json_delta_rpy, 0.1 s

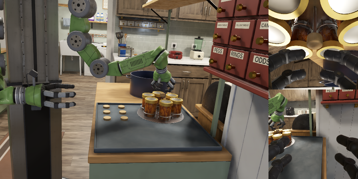R 446 33 233, 31 95 -1, 95 -31 0, 81, tips 18 -48 147, 18 48 146, -18 48 146, -18 -49 146. L 289 627 155, -31 50 -81, -85 -53 0, 27, tips 18 23 131, 18 -20 130, -18 -19 130, -18 19 131. Base. Camera 1211 -228 485, -79 55 -27, 56 83 7

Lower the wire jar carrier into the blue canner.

{"left": {"position": {"x": -1.2, "y": 0.0, "z": 0.1}, "rotation": {"roll": 0.1, "pitch": 0.3, "yaw": 0.6}, "grip": 0.18, "thumb": {"thumb_x": 0.0, "thumb_y": 1.3, "thumb_z": 1.0}, "index": {"index_x": 0.0, "index_y": -2.8, "index_z": 1.0}, "middle": {"middle_x": 0.0, "middle_y": -2.5, "middle_z": 1.0}, "ring": {"ring_x": 0.0, "ring_y": 2.9, "ring_z": 1.0}}}
